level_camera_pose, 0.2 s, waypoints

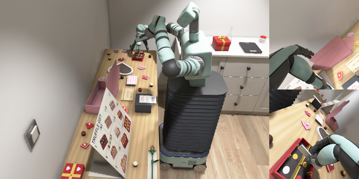R 40 1010 1909, -2 100 -9, -25 -10 -96, 0, tips 13 34 104, 20 46 105, 5 45 105. L 33 641 1214, 0 100 0, 100 0 -6, 81, tips 13 10 103, 18 -89 104, 3 -90 105. Base. Camera 1874, 0 61 79, 100 0 0
R510753727498600491475490404000t500500500i500500500m500500500 L508660553500600500600500494081t500500500i500500500m500500500 B500500500

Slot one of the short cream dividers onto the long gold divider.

R511755730499600491479491403000t500509497i499496498m500495497 L508660553500600500600500495081
